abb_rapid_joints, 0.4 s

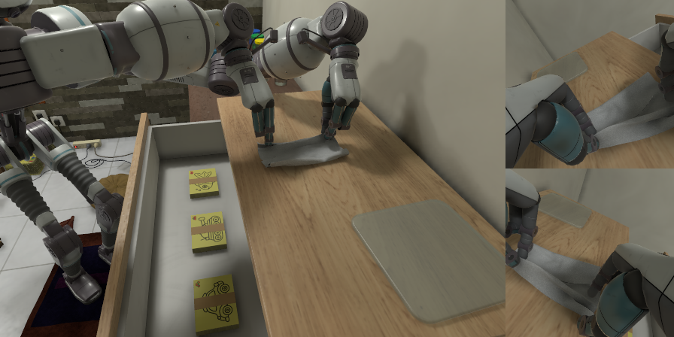R joints 143 -3 -95 78 70 -102 124, 798 235 987, 13 11 -99, 71 -70 2, 19, tips 21 31 153, 22 86 155, 9 55 93. L joints 109 36 -32 64 78 -93 -25, 924 328 990, -8 -12 -99, -71 71 -3, 0, tips 23 -48 152, 25 -67 154, 9 -56 79. Torso joints 270. Camera 1126 -306 1377, -44 65 -62, 83 56 1
T_ROB_R: MoveAbsJ [142.8,-3.0,-95.2,77.8,70.2,-101.7,124.2], vmax, fine, tool0;
T_ROB_R: g_MoveTo 19.2;
T_ROB_R: Set_thumb [21.2,30.9,152.7];
T_ROB_R: Set_index [22.4,86.2,155.0];
T_ROB_R: Set_middle [8.7,54.7,93.3];
T_ROB_L: MoveAbsJ [109.1,36.1,-31.9,63.6,78.4,-92.7,-25.5], vmax, fine, tool0;
T_ROB_L: g_MoveTo 0.0;
T_ROB_L: Set_thumb [22.6,-47.9,151.9];
T_ROB_L: Set_index [25.2,-66.7,153.7];
T_ROB_L: Set_middle [8.7,-55.6,78.9];
Set_torso [270.5];

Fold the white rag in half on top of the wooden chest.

T_ROB_R: MoveAbsJ [141.6,-2.9,-95.7,78.4,69.3,-101.3,125.0], vmax, fine, tool0;
T_ROB_R: g_MoveTo 18.1;
T_ROB_R: Set_thumb [21.2,31.8,152.7];
T_ROB_R: Set_index [22.8,86.4,155.0];
T_ROB_R: Set_middle [8.6,54.7,93.4];
T_ROB_L: Set_thumb [25.5,-80.7,136.7];
T_ROB_L: Set_index [30.9,-36.3,138.3];
T_ROB_L: Set_middle [8.7,-55.7,78.8];
